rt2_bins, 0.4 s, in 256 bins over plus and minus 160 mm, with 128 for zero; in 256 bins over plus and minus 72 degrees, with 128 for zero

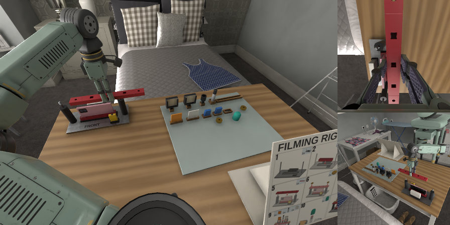R 721 133 179, -1 0 -100, -100 -2 1, 32. Base. Head -12 46. Camera 235 -16 530, 68 -14 -72, -20 -98 0

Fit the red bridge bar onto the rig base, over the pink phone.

0 156 185 124 128 128 128 210 128 128 128 128 128
